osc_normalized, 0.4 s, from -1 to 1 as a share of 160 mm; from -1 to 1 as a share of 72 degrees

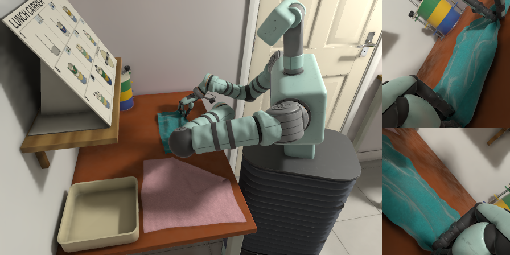R 503 -137 19, 20 9 -98, 86 46 22, 0, tips 12 28 106, 17 39 104, 3 41 105. L 427 36 19, 20 9 -98, -98 8 -19, 0, tips 12 -30 105, 17 -42 105, 3 -40 106. Base. Camera 216 927 753, 18 -78 -59, -97 -23 1

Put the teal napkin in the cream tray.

[0.000, 0.000, 0.000, 0.000, 0.000, 0.000, 0.09, -0.006, -0.156, 0.013, 0.004, 0.176, 0.020, -0.001, 0.161, 0.008, 0.000, 0.000, 0.000, 0.001, -0.003, 0.000, 0.10, -0.006, 0.149, 0.013, 0.004, -0.168, 0.017, -0.002, -0.161, 0.007, 0.000, 0.000, 0.000]
